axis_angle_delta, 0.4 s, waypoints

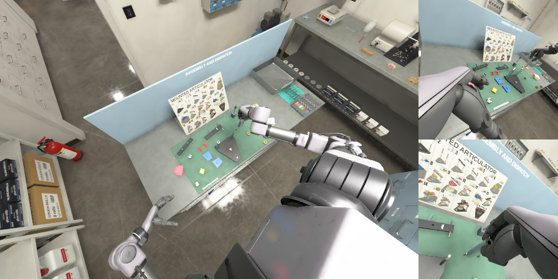R 367 -530 217, 1 0 -100, 84 -55 1, 9, tips 14 35 123, 21 58 125, 5 59 125, -12 43 56, -28 40 51. L 298 93 244, -50 -67 -55, -86 47 21, 96, tips 15 12 123, 26 -105 124, 5 -106 125, -16 -106 122, -40 -102 103. Base. Head -48 66. Camera 200 -44 962, 27 -30 -91, -74 -67 0

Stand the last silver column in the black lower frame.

right position: -0.2 5.2 2.8; rotation: 0.03 0.02 -1.00 9.4; gripper: 0.0; thumb: 0.4 2.6 -1.2; index: -0.1 -1.4 -0.6; middle: 0.0 -1.4 -0.7; ring: 0.0 -0.2 0.1; little: 0.1 -0.2 0.1
left position: 0.0 0.0 -0.1; rotation: 0.17 -0.07 0.98 0.5; index: 0.0 0.0 0.0; middle: 0.0 0.0 0.0
base: 0.0 0.0 0.0
head: 0.4 0.0
